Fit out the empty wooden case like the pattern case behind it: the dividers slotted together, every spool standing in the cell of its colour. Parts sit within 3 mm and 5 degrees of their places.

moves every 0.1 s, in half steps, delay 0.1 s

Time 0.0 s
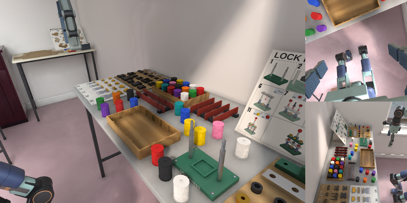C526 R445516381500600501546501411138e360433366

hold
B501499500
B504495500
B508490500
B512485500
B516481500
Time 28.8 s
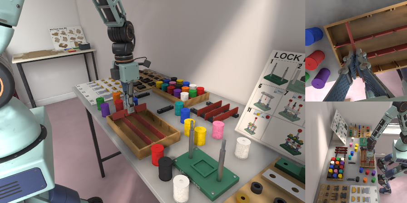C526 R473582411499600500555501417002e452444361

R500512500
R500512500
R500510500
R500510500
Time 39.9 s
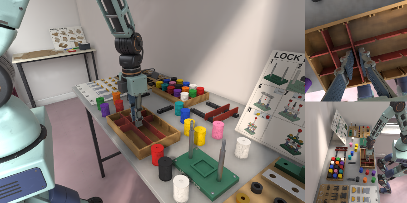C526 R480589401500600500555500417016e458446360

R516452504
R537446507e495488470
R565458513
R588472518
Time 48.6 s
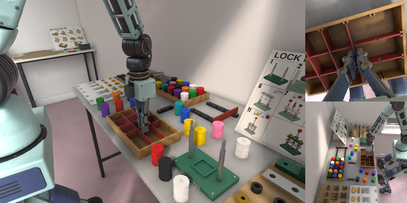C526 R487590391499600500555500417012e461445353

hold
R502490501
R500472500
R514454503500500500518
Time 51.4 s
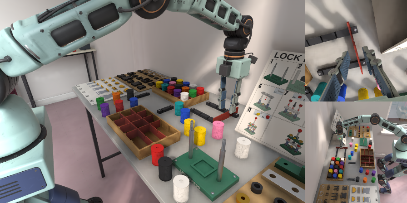C526 R567583410499600500556500417034e496489364

R500534500
R500522500
R500508500
hold
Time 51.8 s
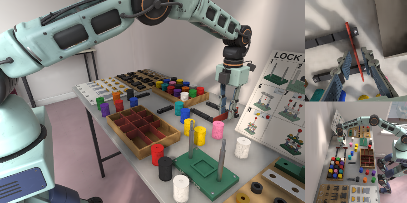C526 R567589410500600500556500417022e497492365

R500500500500502500482
hold
hold
hold
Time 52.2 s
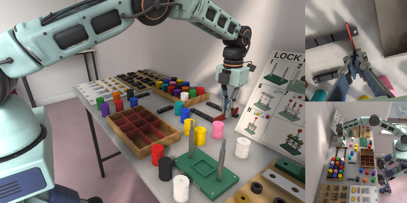C526 R567589410500600500555500416003e497492365

R500500500
hold
hold
hold
R500488500
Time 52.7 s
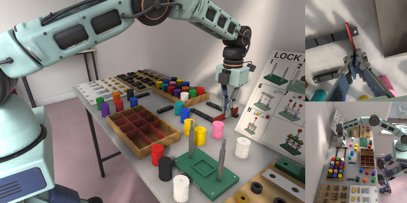C526 R567589410500600500555500416002e497492365

R498472499
R483452494e487456482
R464440486e477430470
R435446474
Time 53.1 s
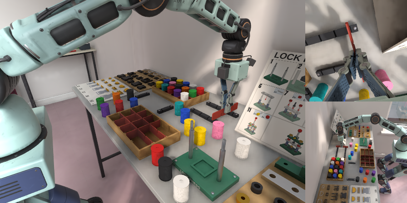C526 R564582409500600500555500416002e496488363

R411462464
R400478458
R395488455
R394498457
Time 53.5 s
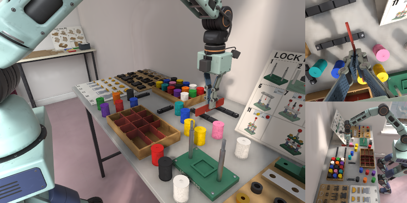C526 R545575401501600500555500416002e486466355

R394500457499498502500
R394500457
R396500458
R396502458500500504500
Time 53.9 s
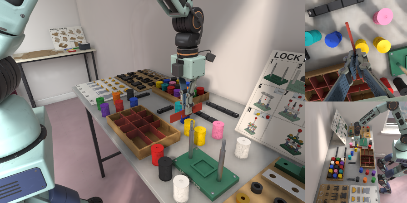C526 R523575392501600500556499417002e472451349

R394504457
R400510458
R411518464
R438524475
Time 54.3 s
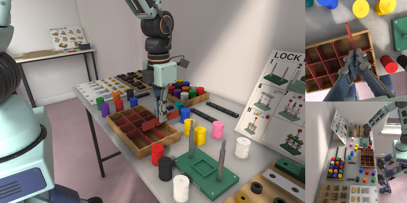C526 R501577383501600500555500417002e458442344

R466526487
R488516494
R496506498
hold
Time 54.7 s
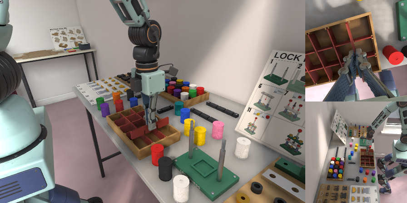C526 R494581380500600500555500417002e456441344

hold
R500502500
R500504500
R500508500
R500510500
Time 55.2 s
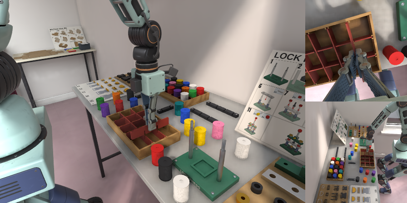C526 R494581380500600500556500417002e456441344

R499510502
R499510502
R500512500
R501512498
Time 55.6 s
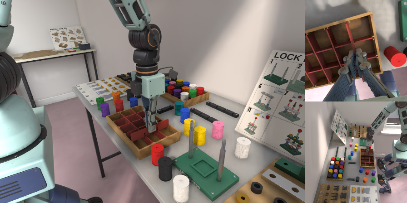C526 R494583381500600500556500417002e458442345

R500510500
R500510500
R500510500
R500512500
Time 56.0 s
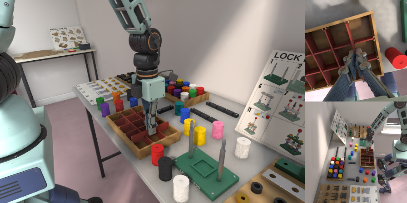C526 R494586380500600500555500417002e460443346

R500512500
R500512500
R500510500
R500510500
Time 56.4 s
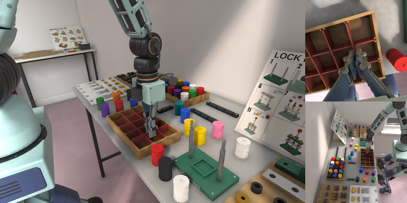C526 R494588380500600500556500417002e461444347

R500508500
hold
hold
R500502500500500500510
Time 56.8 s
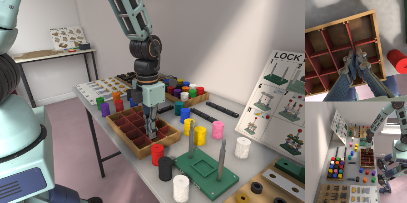C526 R494590380500600500555500417002e462445348

hold
hold
hold
R500490500
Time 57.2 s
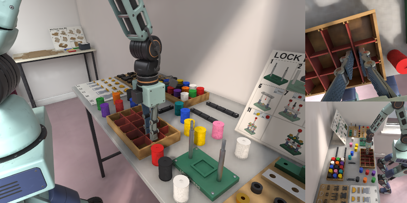C526 R494590380500600500555500417016e463445348

R500476500
R508456497500498500540e476482472
R522438493500494500500
R543438486500490500500
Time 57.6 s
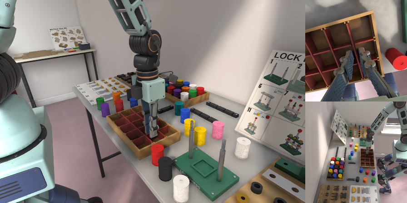C526 R495585380500600500556500417019e459443345

R569450479500484500500
R588468473499478502500
R596482470500476500500
R596494470500476500500
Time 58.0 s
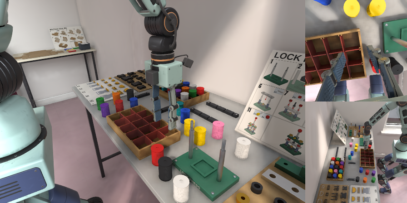C526 R508574376500600500565500424056e459442339

R594498469500474500500
R597500468498474499500
R597502468499474497500
R596504470501474498500
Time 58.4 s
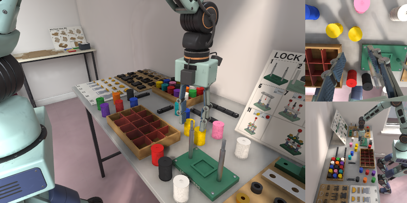C526 R529573370499600500579501438056e470449335

R597504468501476498500
R593506471499480497500
R585510474499482497500
R569512479498486499500
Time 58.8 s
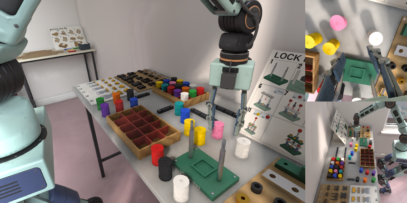C526 R550573363499600500588501453056e482458331

R546516485
R521512495499498497500
R507506499
R500500500501500498500
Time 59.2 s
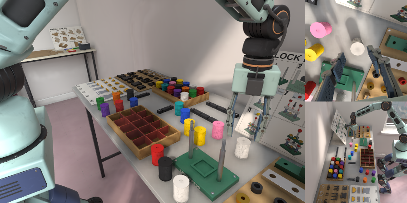C526 R560576360499600500591501459056e489466330

hold
R500500500
R502510501
R505528503
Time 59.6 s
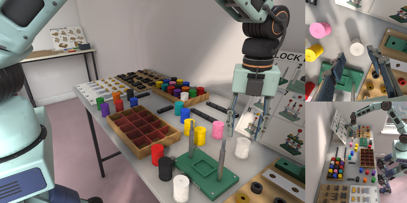C526 R560576360500600500591500459056e489466330

R507538504
R505536503
R500524500
R500510500
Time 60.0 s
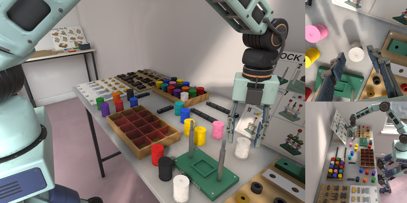C526 R561583360500600500591500459056e492470331

hold
hold
R501500498500500500475
hold
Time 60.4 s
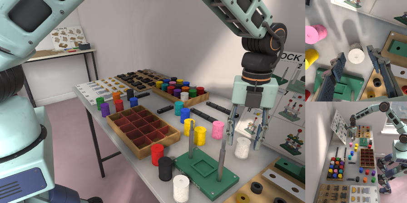C526 R561584360500600500591500459056e492470331

hold
hold
hold
hold
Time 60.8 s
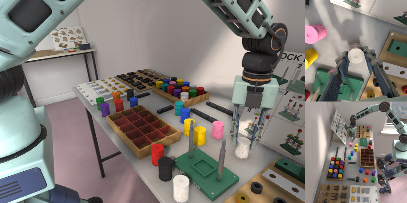C526 R562584360500600500591500459035e492470331

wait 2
R497482501
R495460504
R480438517500498500500
R461428532500496500500
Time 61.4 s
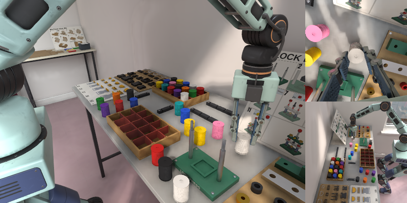C526 R561579361500600500591500459035e491468330

R440438548500496500500e453448508
R423458559499494502500
R415480565499492502500
R415490571501492503500
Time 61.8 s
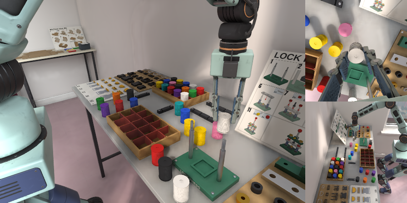C526 R547567372500600500593499463035e481457333

R414496568501494503500
R414498568502494501500
R411500569500492500500
R414500568500492500500
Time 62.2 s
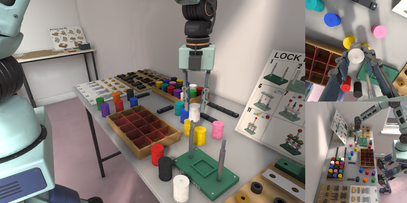C526 R528567386501600500595500468035e472450338

R414500568501492503500
R414498568501492503500
R413498570500492500500
R414500568500492500500
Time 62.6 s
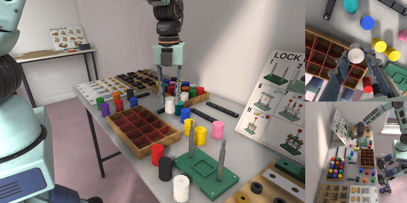C526 R509567401500600500596500474035e465446345

R413502570501494503500
R414504568501494503500e490500529
R417512566502494501500
R425518559502496501500
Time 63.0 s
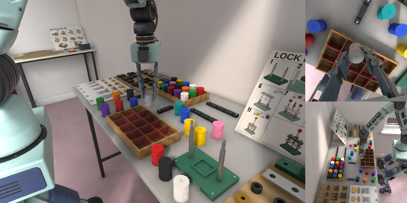C526 R490567416500600500598500478035e460445352

R448522541500496500500
R471522521
R488516510
hold
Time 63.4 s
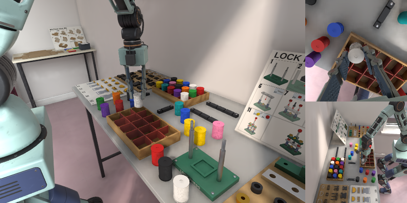C526 R480572423500600499598500481035e460446359

R500498500502500501500
hold
hold
R500514500
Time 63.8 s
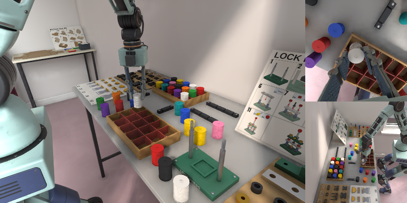C526 R480572424500600500598500480035e460447359

R498528499
R496542498
R498546499
R500538500
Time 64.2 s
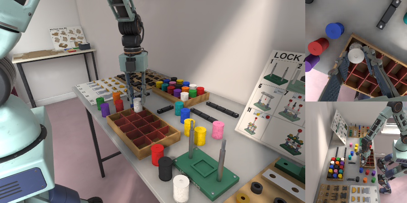C526 R480579423500600500598500480035e462449361

R500522500
R500510500
hold
hold
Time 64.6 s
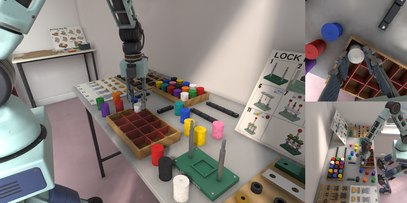C526 R480583424500600500598500480035e464451364

R500500500500500500512
hold
hold
hold
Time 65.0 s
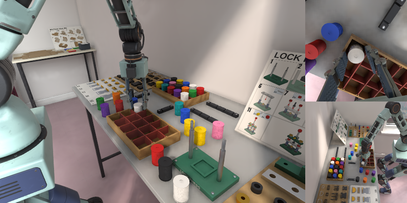C526 R480583424500600500598500481047e464451364

R500492500
R500476500
R490458502500500500509
R475446505
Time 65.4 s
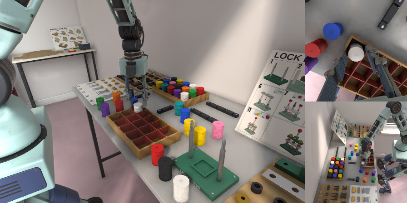C526 R480580424500600500598500480047e463450363

R448450509
R422466512
R404482516
R399494518
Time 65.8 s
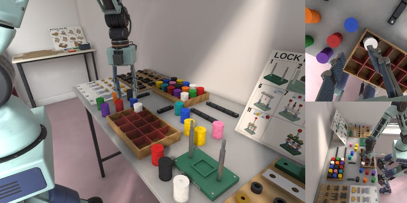C526 R467571426500600500598500481056e455444360

R403506518
R410518515
R432524510
R459526506
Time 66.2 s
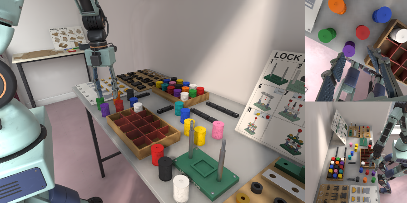C526 R447573429501600500598499481056e447443364

R483522503
hold
R500502500
hold
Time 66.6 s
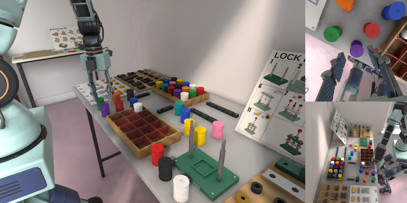C526 R443576430500600500598500481056e447444368

hold
R501518498
R500536496
R499542497
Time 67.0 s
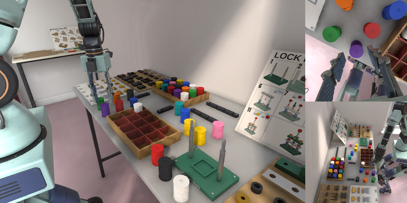C526 R443579429500600500598500480056e447445369

R500532500e518516518
R500518500e513510509
Re504504502
hold
